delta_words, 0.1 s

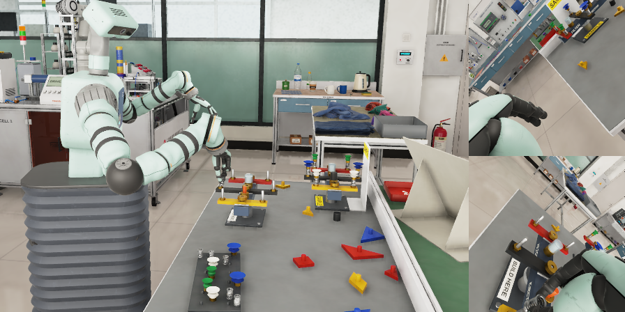R -33 412 1455, 2 100 3, 46 -4 88, 3, tips 13 28 104, 14 50 106, 5 38 53. L -130 343 2096, 0 100 0, -100 0 4, 81, tips 13 10 103, 18 -89 104, 3 -90 105. Base. Camera 1382, 0 23 97, 100 -1 0

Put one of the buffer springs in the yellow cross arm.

R right 1 close 3t501511497i501491497m500500500 L right 0 B500500500
